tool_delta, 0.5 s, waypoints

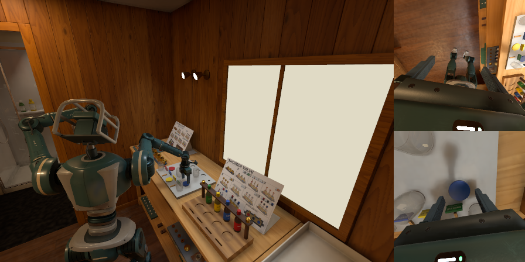R -88 829 1169, 0 100 0, 53 0 -85, 72. L -669 458 1101, 0 100 0, 99 0 16, 110. Base. Camera 893, 0 34 94, 100 0 0

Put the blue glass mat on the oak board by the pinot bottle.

R500500528500500500500 L500500500 B500500500
